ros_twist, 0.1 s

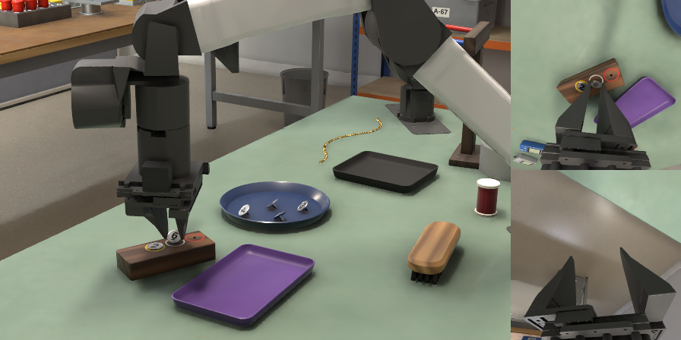R 398 -294 119, -1 2 -100, 5 100 2, 75. L 522 242 40, 1 -2 -100, -98 22 -2, 17. Camera 535 1170 448, -11 -93 -34, -99 12 -1

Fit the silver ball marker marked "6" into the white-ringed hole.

right_twist: {linear: {x: 0.000, y: 0.000, z: 0.000}, angular: {x: 0.00, y: 0.00, z: 0.00}}
right_gripper: {position: 0.075}
left_twist: {linear: {x: 0.008, y: 0.021, z: -0.020}, angular: {x: 0.13, y: 0.04, z: 0.01}}
left_gripper: {position: 0.007}
